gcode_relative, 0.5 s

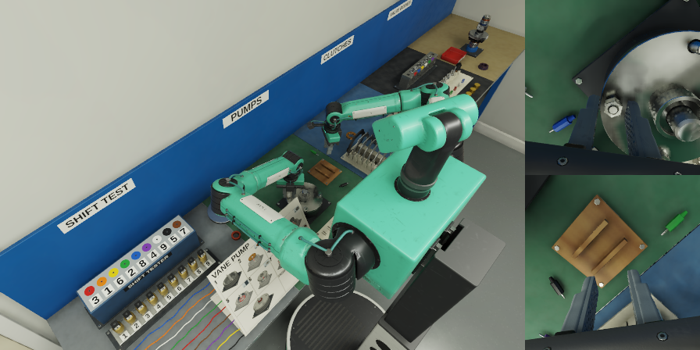R 537 -372 140, 0 0 -100, 83 -56 0, 32. L 509 -94 78, 0 1 -100, -72 -69 0, 27. Base. Camera -68 572 1273, 47 -42 -77, -69 -73 -2

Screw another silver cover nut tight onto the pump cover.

T2 G91 G1 X0.8 Y0.1 Z0.0 A-0.2 B-0.4 C60.0 S27.1
